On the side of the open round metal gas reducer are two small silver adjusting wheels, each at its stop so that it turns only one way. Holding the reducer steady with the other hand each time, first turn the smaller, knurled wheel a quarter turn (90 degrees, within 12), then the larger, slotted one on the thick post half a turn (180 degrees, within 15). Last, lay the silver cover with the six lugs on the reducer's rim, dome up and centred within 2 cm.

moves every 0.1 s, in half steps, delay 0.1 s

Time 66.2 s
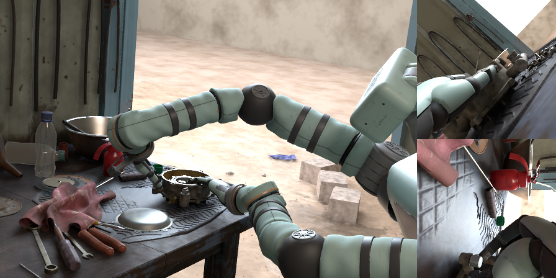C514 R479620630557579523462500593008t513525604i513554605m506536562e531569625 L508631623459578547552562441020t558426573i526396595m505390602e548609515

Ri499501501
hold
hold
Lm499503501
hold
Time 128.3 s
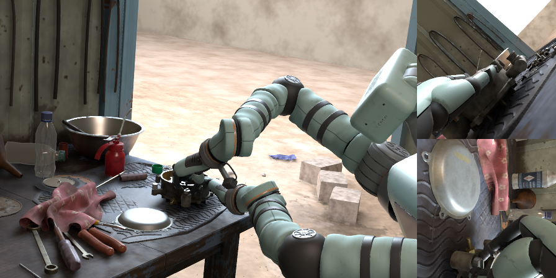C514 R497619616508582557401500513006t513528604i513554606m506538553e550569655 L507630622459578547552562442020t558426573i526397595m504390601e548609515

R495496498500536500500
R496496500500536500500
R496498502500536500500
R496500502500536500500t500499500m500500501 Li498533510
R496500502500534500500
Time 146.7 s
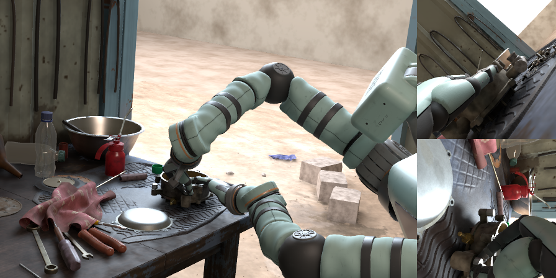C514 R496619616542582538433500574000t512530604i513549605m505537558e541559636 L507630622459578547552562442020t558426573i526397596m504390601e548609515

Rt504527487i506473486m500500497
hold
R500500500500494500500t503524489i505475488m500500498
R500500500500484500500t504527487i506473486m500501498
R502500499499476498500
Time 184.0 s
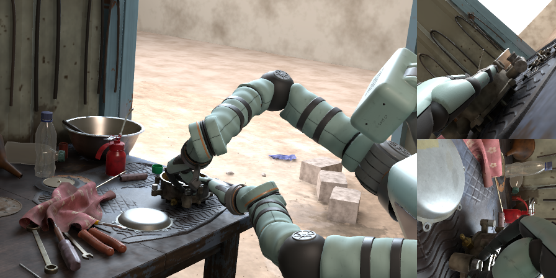C514 R497618615531582548416500554008t513525605i513554605m506536562e542564643 L507630622459578547552562442020t558426573i526397596m504390601e548609515

hold
hold
hold
Rt500505500i500497501
R501500502500498500500
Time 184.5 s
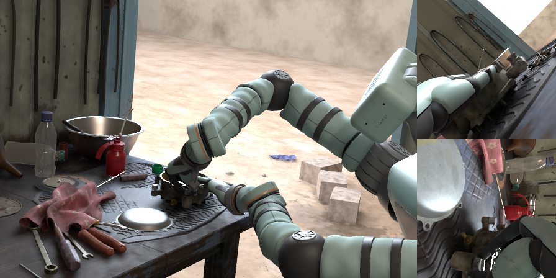C514 R497619615532582547418500557008t513525605i513554605m506536562e542564643 L507630622459578547552562442020t558426573i526397596m504390601e548609515

Rt500505500i501495500
Rt500501500i501493500
Rt500499500
Rt501511497i502487496m500500499 Li498533509
Rt502521492i504478490m500500497
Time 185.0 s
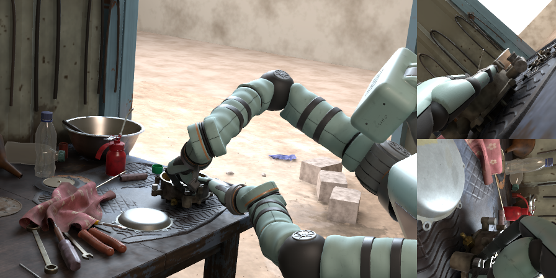C514 R497619615532582548417500556004t513527605i513551607m505537562e542564643 L507630622459578547552562442020t558426573i526397596m504390601e548609515

Rt503528487i506472484
R501500502500498500500m500500497
R502500499500490500500t503528487i506471485m500500497
R502500499500480500500i506472485
R502500499499476498500t503525489i505474487m500500497
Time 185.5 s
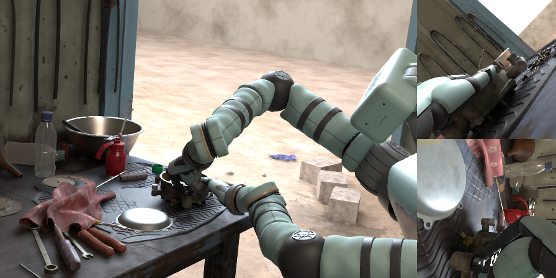C514 R497619616530582549415499553000t513530604i513549606m506537558e543564644 L507630622459578547552562442020t558426573i526397596m504390601e548609515

R502500499499476498500t503527487i506471485
R500500500500484500500m500500497
hold
Rt501526487m500500498
Li498533509
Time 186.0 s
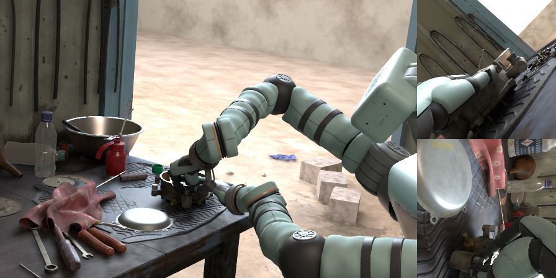C514 R497619616522582553408500539000t515531604i513550606m506537554e544567648 L507630622459578547552562442020t558426573i526397596m504390601e548609515

hold
R500500500500490500500m500501499
R502502499500478500500
R502500499500474500500
R500500500500476500500
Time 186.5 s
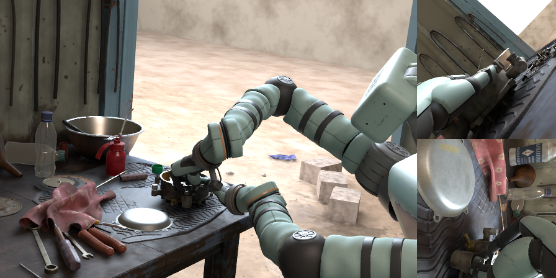C514 R498619615517582555404500530000t515532604i513551606m506538553e545568650 L507630622459578547552562442020t558426573i526397596m504390601e548609515

R500502500499486498500
Rt500525488i506470484
R498500496500498500500
hold
hold
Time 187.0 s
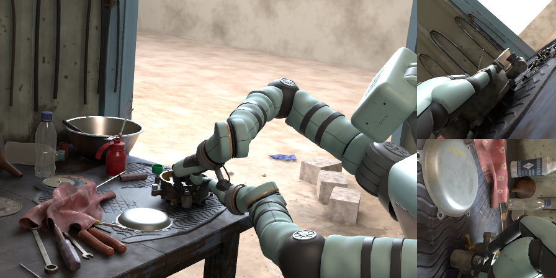C514 R498619616512582557402500521000t513532604i513550606m506538553e547570653 L507630622459578547552562442020t558426573i526397596m504390601e548609515

R500500496499486498500
R502500495499472498500
R502500495498468501500
R502500495498470501500
R501500493499480498500
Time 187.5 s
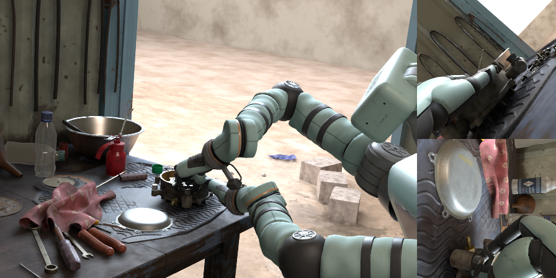C514 R498619616502582558400499505000t513532604i513550606m506538553e551572657 L507630622459578547552563442020t558426573i525397596m504390601e548609515

hold
hold
R501500493499494498500
R501500493499488498500
R501500493500486500500 Li499534509
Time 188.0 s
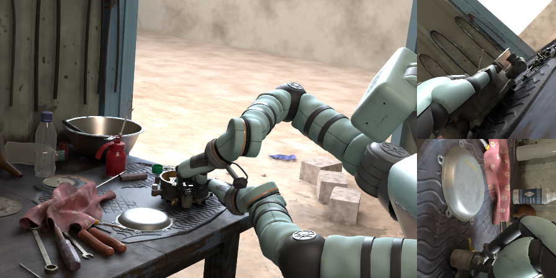C514 R498619616497582558400500494000t513532604i513550606m506538553e553573659 L507630622459578547552563442020t558426573i526397596m504390601e548609515

R503500492498486501500
R501500493497490499500
hold
hold
Rt501520492i504477490
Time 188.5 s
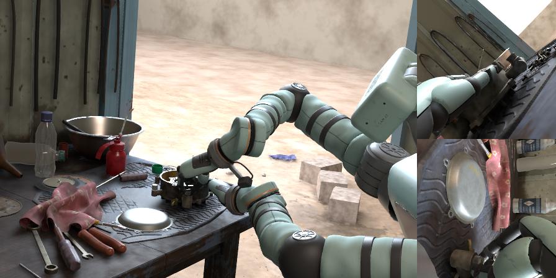C514 R498619616492582557401499487000t513532604i513550606m506538553e555574662 L507630622459578547552563442020t558426573i526397596m504390601e548609514

Rt500507498i501492498
Rt500499500i500501500
Rt500499500i500501500
Rt500498499i500501499
R501500497t501499499i500501499
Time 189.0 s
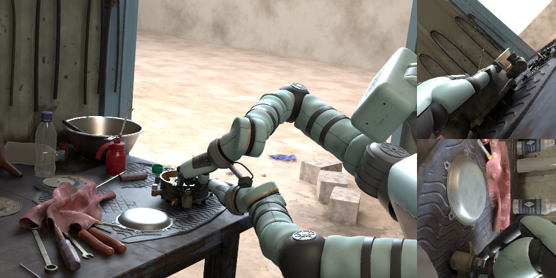C514 R498619615492582557401500486004t512529605i513553606m506538553e555574661 L507630622459578547552563442020t558426573i526397596m504390601e548609515

Rt501496499i500503499m500500501
Rt501496500m500501503
Rm500499506
Ri500500499m500499503
Ri500499500m500499505
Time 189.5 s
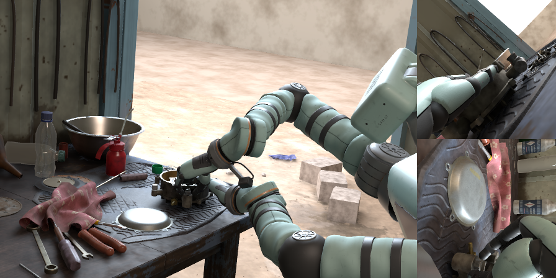C514 R498619615492582557401500486009t513525604i513555605m506537557e555574661 L507630622459578547552562442020t558426573i526397596m504390601e548609515

R499498503m499500504
Rm499500504
Ri500499500
hold
Rm500500501
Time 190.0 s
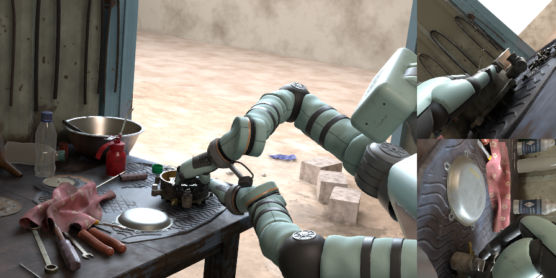C514 R498619615492582557401500486009t513524604i513555605m505537561e555574661 L507630622459578547552562442020t558426573i526397596m504390601e548609515

hold
hold
R499496498500504500500
R499490494500508500500
R499484487497514499500
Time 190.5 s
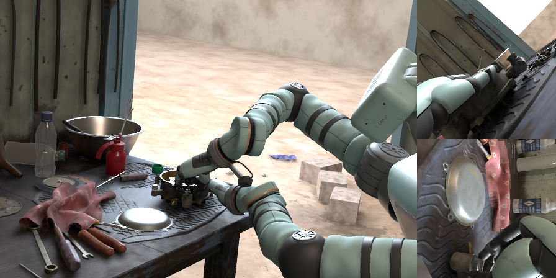C514 R498618615493582557401500488008t513524604i513554605m505537562e555573661 L507630622459578547552562442020t558426573i526397596m504390601e548609515

R495478485496518500500 L502520504
R493472484489522500500 L502512504
R488470483483526501500 L500504504
R486468484481528502500 L502490504i498532508
R486468484479526503500 L503478503
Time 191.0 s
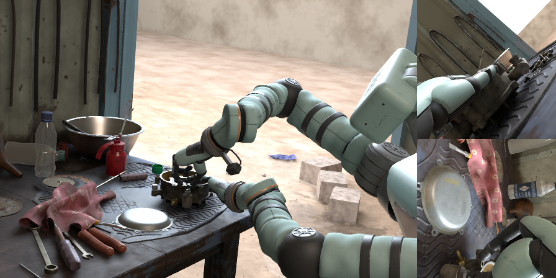C514 R496612610504587549400500509008t513524604i513554605m505537562e550570655 L507629622460579547553562442017t558426573i526403599m504390601e548608515

R487468486476520504500 L503470501i499524505
R488472488473512503500 L507464495i499516503e497480499
R485480491469502505500 L520464476i500508501e490482478
R484484494467494505500 L533468455i500491499e484484454
R484486498466492508500 L547472433i502480496e482494434
